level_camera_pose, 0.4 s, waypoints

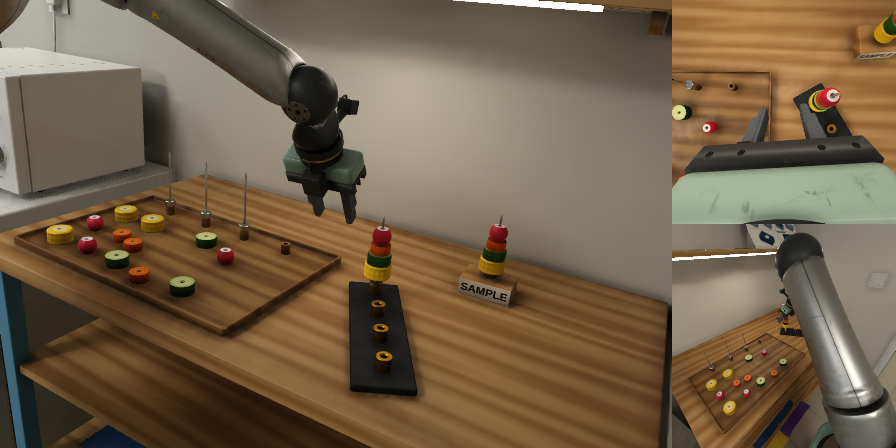R 24 308 857, 22 86 45, 90 -1 -43, 45. Base. Camera 454, 3 36 93, 100 -8 0
R506577464522586545590499457045 B500500500

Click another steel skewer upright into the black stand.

R487579486514587548596500473045
